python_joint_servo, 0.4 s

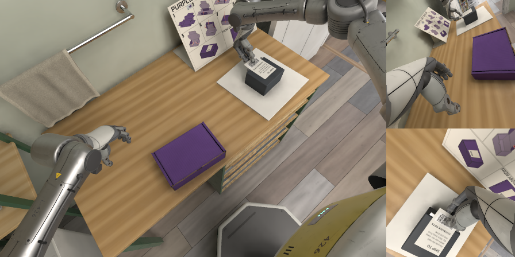R joints 78 54 -95 62 106 -76 15, 668 -419 889, -70 -6 -71, 71 6 -71, 6, tips 16 38 135, 25 60 136, 6 61 136, -11 64 131. L joints 64 69 -64 111 90 -54 -7, 633 237 974, -4 8 -100, -49 87 9, 76, tips 11 -5 134, 25 -97 136, 6 -97 135, -11 -98 131. Torso joints 733. Base. Camera 246 156 1627, 40 -22 -89, -62 -78 -9
right.servo_j([1.362, 0.944, -1.650, 1.086, 1.845, -1.321, 0.267])
right.gripper.move(0.006)
right.move_thumb(0.016, 0.038, 0.135)
right.move_index(0.025, 0.060, 0.136)
right.move_middle(0.006, 0.061, 0.136)
right.move_ring(-0.011, 0.064, 0.131)
left.servo_j([1.114, 1.201, -1.116, 1.931, 1.577, -0.946, -0.130])
left.gripper.move(0.076)
left.move_thumb(0.011, -0.005, 0.134)
left.move_index(0.025, -0.097, 0.136)
left.move_middle(0.006, -0.097, 0.135)
left.move_ring(-0.011, -0.098, 0.131)
torso.move(0.733)
base.move(0.000, 0.000, 0.000)

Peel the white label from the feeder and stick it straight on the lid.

right.servo_j([1.362, 0.943, -1.650, 1.084, 1.845, -1.321, 0.267])
right.gripper.move(0.000)
right.move_thumb(0.018, 0.050, 0.131)
right.move_index(0.023, 0.051, 0.134)
right.move_middle(0.006, 0.056, 0.134)
right.move_ring(-0.011, 0.053, 0.131)
left.move_thumb(0.011, -0.005, 0.133)
